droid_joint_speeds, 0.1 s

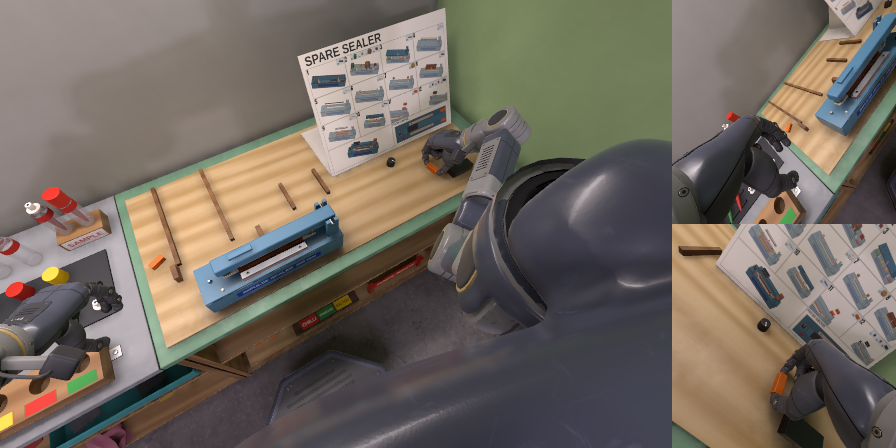R joints 53 33 4 60 32 -78 -68, 443 -547 25, 0 0 -100, 99 14 0, 18, tips 15 23 124, 15 69 125, 6 43 71, -10 40 63, -21 39 57. L joints 92 68 -101 132 54 -61 21, 362 223 186, 0 0 -100, -93 38 0, 38, tips 15 -21 124, 24 -74 125, 6 -73 125, -10 -40 66, -21 -39 59. Torso joints 618. Base. Head -30 60. Camera 90 -34 682, 43 -25 -87, -50 -87 0

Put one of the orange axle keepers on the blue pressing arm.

[-0.02, 0.00, -0.03, 0.41, 0.00, -0.39, 0.15, 0.97, 0.000, 0.000, 0.000, 0.000, 0.000, 0.000, 0.000, 0.000, -0.011, 0.000, 0.000, 0.000, 0.007, 0.010, -0.014, 0.00, 0.00, 0.00, 0.00, 0.00, 0.00, 0.00, 0.61, 0.000, 0.000, 0.000, 0.000, 0.000, 0.000, 0.000, 0.000, 0.000, 0.000, 0.000, 0.000, 0.000, 0.000, 0.000, 0.000, 0.000, 0.000, 0.00, 0.00, 0.00]
